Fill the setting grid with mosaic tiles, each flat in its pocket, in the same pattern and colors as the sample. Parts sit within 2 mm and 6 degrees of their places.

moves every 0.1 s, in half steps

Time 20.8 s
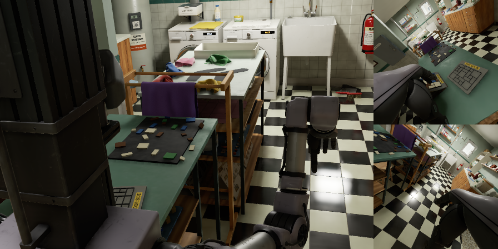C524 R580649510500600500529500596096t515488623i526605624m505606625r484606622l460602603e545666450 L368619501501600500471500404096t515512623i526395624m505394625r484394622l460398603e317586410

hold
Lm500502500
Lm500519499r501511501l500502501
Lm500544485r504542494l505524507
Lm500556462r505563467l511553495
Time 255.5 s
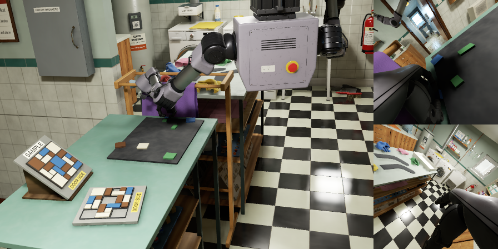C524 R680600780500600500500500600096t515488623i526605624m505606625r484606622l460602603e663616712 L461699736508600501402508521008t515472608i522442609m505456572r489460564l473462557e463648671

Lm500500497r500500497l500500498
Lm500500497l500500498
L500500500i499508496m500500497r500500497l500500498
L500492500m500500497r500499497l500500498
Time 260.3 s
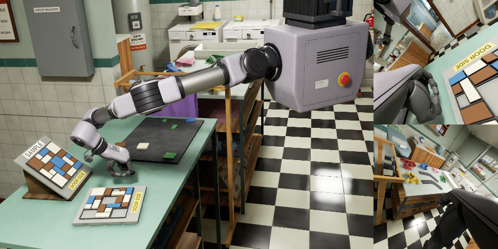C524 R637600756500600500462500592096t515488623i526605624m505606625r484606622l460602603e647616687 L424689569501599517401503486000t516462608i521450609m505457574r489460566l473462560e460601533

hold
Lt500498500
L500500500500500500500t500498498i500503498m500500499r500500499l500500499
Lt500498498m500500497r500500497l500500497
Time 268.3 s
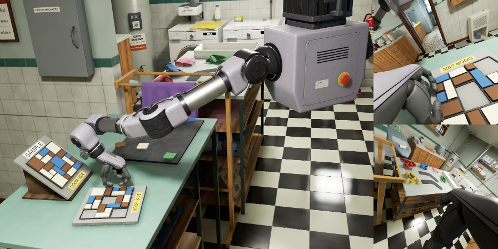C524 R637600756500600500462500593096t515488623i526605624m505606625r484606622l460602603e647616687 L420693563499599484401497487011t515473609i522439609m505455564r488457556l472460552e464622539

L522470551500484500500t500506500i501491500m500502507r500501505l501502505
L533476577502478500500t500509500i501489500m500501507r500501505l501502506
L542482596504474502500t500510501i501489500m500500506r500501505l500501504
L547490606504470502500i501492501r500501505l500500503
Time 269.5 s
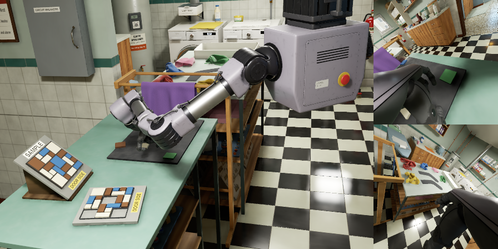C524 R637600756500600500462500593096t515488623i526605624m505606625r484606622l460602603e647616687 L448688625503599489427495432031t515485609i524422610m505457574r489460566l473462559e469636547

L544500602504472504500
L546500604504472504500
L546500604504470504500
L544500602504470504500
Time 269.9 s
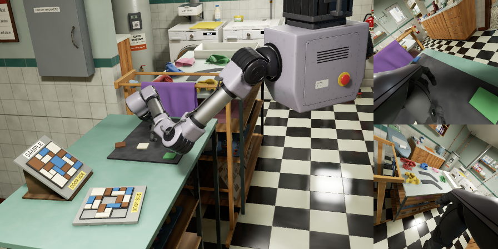C524 R637600756500600500462500593096t515488623i526605624m505606625r484606622l460602603e647616687 L457688647503600492443495418031t515485609i524422610m505457574r489460566l473462559e479650562

L544500602504472504500
L544502602504472504500
L544502602504470504500
L546502602504470504500
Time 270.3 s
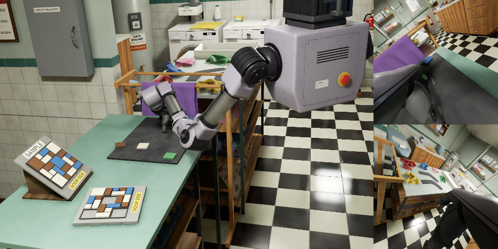C524 R637600756500600500462500593096t515488623i526605624m505606625r484606622l460602603e647616687 L467688669503600495463497407031t515485609i524422610m505457574r489460566l473462559e493659582

L546500604502470504500
L544500600502472504500
L544502600502472504500
L544504600502472504500
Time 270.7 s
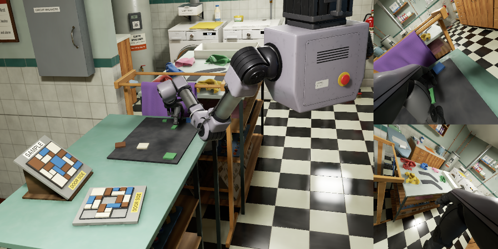C524 R637600756500600500462500593096t515488623i526605624m505606625r484606622l460602603e647616687 L477688692503600497484497401031t515485609i524422610m505457574r489460566l473462559e509660602

L546504604504472504500
L544510602504472504500
L544518600502472504500
L537522580502476504500
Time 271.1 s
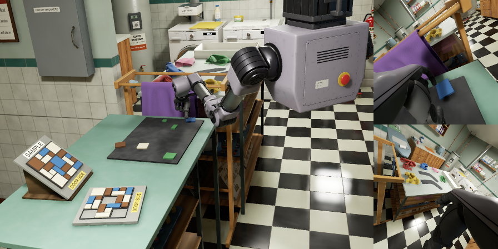C524 R637600756500600500462500593096t515488623i526605624m505606625r484606622l460602603e647616687 L487690713502600499504499400031t515485609i524422610m505457574r489460566l473462559e523652619

L524522553502484504500
L511522526
L502516508
hold
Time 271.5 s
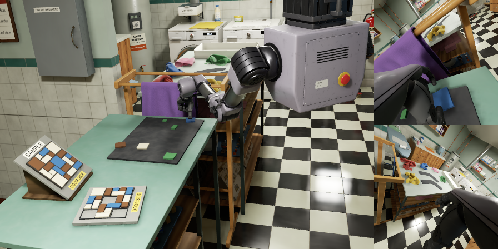C524 R637600756500600500462500592096t515488623i526605624m505606625r484606622l460602603e647616687 L489693718501600500509500400031t515485609i524422610m505457574r489460566l473462559e526649623

hold
hold
L498502500
hold
hold
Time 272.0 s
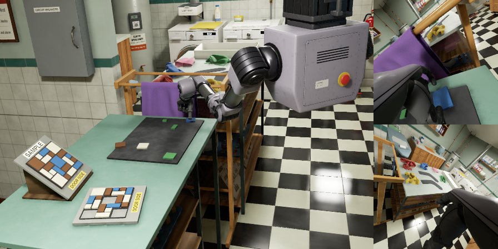C524 R637600756500600500462500593096t515488623i526605624m505606625r484606622l460602603e647616687 L489693718500600500509500400031t515485609i524422610m505457574r489460566l473462559e526649623

hold
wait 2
L500512498500502500500
L500524496500504500500
L500526496
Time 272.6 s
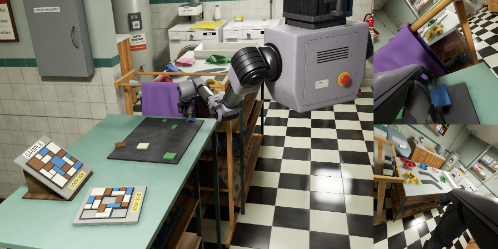C524 R637600756500600500462500593096t515488623i526605624m505606625r484606622l460602603e647616687 L489697718501600500507500400031t515485609i524422610m505457574r489460566l473462559e526649623

L500518500
hold
L500502500
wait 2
Lt501496500i500503500
Lt500495500i499505500
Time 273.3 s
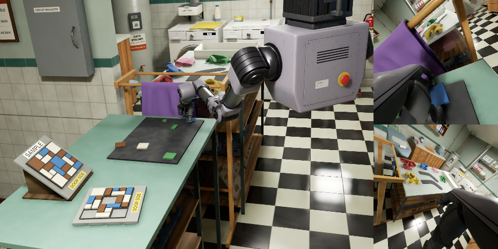C524 R637600756500600500462500593096t515488623i526605624m505606625r484606622l460602603e647616687 L489698718501600500507500400030t515485609i524423610m505457574r489460566l473462559e526649623

hold
Lt500500499i500503499
Lt501497499i500505498m500500499r500500499l500500499
Lt501494498i500507497m500500497r500500497l500500497
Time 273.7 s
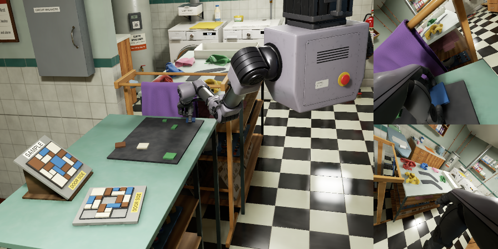C524 R637600756500600500462500593096t515488623i526605624m505606625r484606622l460602603e647616687 L489698718501600500507500400027t515483608i523426610m505457574r489460566l473462559e526649623

Lt501492499i500507498
Lt501492499i500508498m500500497r500500497
Lt501492499m500500497r500500497l500500498
Lm500500497l500500498
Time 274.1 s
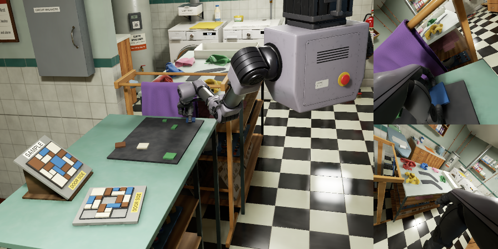C524 R637600756500600500462500593096t515488623i526605624m505606625r484606622l460602603e647616687 L489698718500600500507500400026t515482608i523427609m505457570r489460562l473462556e526649623

Lm500500497r500500497l500500498
L500496500m500500497r500499497l500499498
L500486500
L491474488500502502500m500500497r500499498l500499498
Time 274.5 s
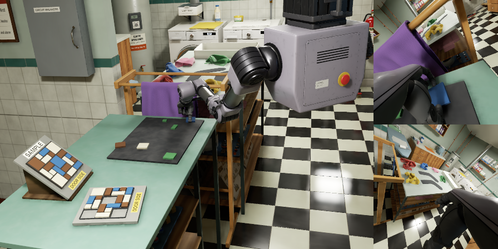C524 R637600756500600500462500593096t515488623i526605624m505606625r484606622l460602603e647616687 L489698718500600500507500400026t515482609i523427609m505457566r488459558l473462554e526649623

L476462465500508502500
L459460440500512500500t501492498m500499498r500499498l500499498
L449466420500516498500
L442478410500518498500
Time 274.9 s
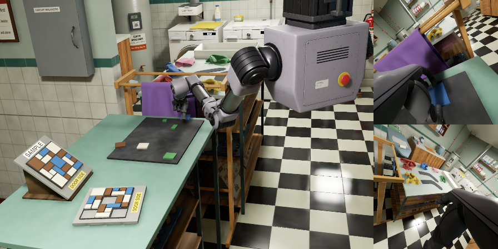C524 R637600756500600500462500592096t515488623i526605624m505606625r484606622l460602603e647616687 L481689707500600500500500400026t515482609i523427609m505456564r488458556l472461551e520655615

L436490405498520500500
L438500407498520500500
L440500408500518498500
L438500405500518498500
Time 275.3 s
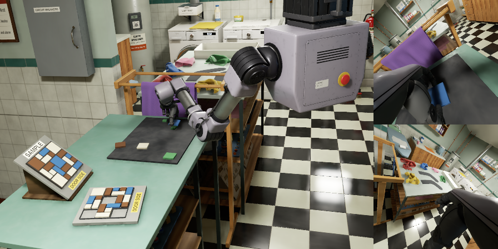C524 R637600756500600500462500592096t515488623i526605624m505606625r484606622l460602603e647616687 L468688687499600500486500401026t515482609i523427609m505456564r488458556l472460551e505660598

L436500405498520498500
L436502405498520498500
L436500407500518500500
L436500403500518500500
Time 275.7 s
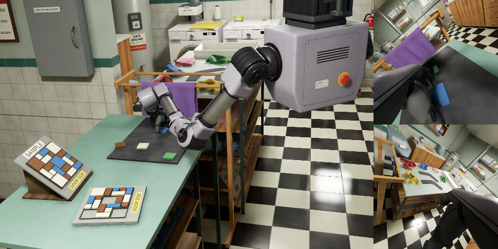C524 R637600756500600500462500592096t515488623i526605624m505606625r484606622l460602603e647616687 L454688667499600500472500404026t515482609i523427609m505456564r488458556l472460551e489657578

L438500407500518498500
L436500405500520498500
L438502405498520498500
L446500418500516500500
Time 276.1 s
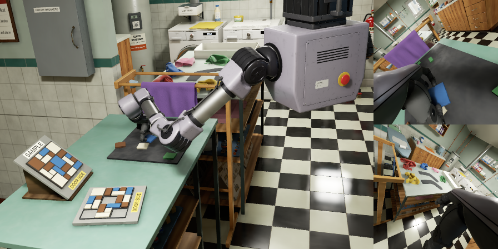C524 R637600756500600500462500592096t515488623i526605624m505606625r484606622l460602603e647616687 L441688646500600500459500409026t515482609i523427609m505456564r488458556l472460551e475646560

L459498440500510500500
L474498465500506500500
L489500486
hold
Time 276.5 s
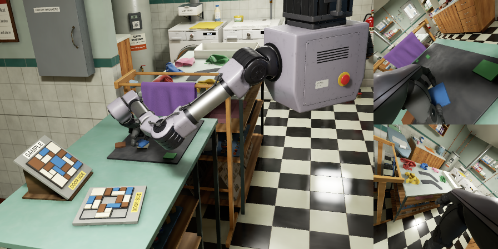C524 R637600756500600500462500593096t515488623i526605624m505606625r484606622l460602603e647616687 L435688638499600501454500411026t515482609i523427609m505456564r488458556l472460551e471640554

L500500500
hold
B501499503
B505498511
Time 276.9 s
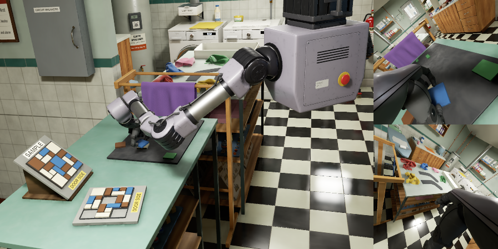C524 R636600756500600500461500592096t515488623i526605624m505606625r484606622l460602603e647616687 L435688637499600500455500411026t515482609i523427609m505456564r488458556l472460551e471640553

B511496524
B516493537
B521491549
B526489558
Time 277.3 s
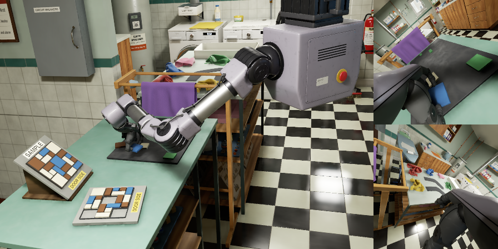C524 R613600768500600500451500587096t515488623i526605624m505606625r484606622l460602603e635616698 L428688625500600500466500406026t515482609i523427609m505456564r488458556l472460551e474640548

B530488566
B532488572
B533488575
B535487577
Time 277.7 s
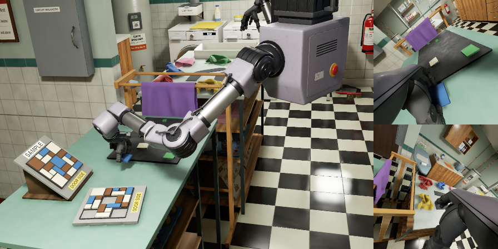C524 R576600780500600500435500576096t515488623i526605624m505606625r484606622l460602603e607616718 L421688606499600500484500401026t515482609i523427609m505456564r488458556l472460551e481640537

B535486577
B533487574
Lt502492498i499506499m500499499r500499500l500499500 B529489566
B526490561
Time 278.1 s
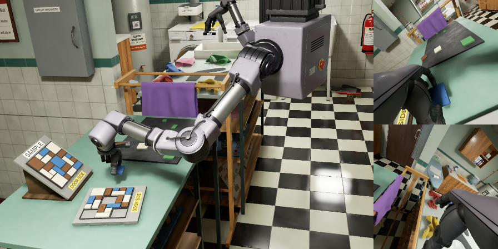C524 R525600786500600500419500558096t515488623i526605624m505606625r484606622l460602603e574616732 L417688579499600500508500400026t515482609i523427610m505455563r488457556l472460551e491640528

B522491550
B517493539
B512495527
B506497514
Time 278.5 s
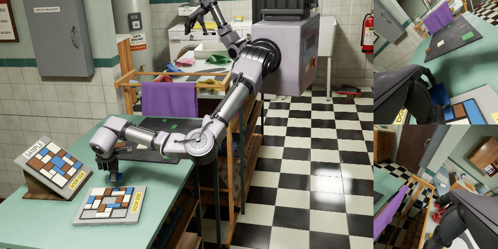C524 R503600785500600500413500549096t515488623i526605624m505606625r484606622l460602603e555616737 L417688567499600500519500402026t515482609i523427610m505455563r488457556l472460551e497640524

hold
hold
hold
hold
hold
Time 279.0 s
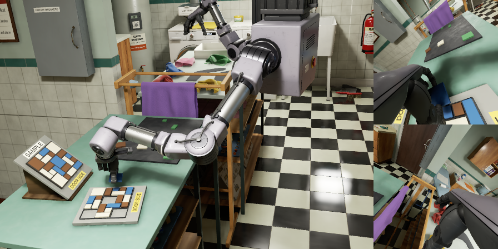C524 R503600785500600500413500549096t515488623i526605624m505606625r484606622l460602603e554616737 L417688567499600500519500402026t515482609i523427610m505455563r488457556l472460551e498640523

L494500456500506504500
L490502410500510508500
L487512386498512508500
L490524396500510508500
